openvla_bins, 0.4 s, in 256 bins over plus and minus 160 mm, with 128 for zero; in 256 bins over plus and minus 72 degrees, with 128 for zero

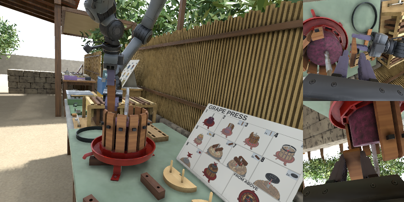R -188 28 809, 9 57 -82, 99 6 16, 33. L -169 -87 729, -14 82 56, -8 -57 82, 26. Base. Camera 396, 9 -98 -18

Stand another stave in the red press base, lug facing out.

128 128 128 128 128 128 143 128 128 128 128 128 128 0 128 128 128
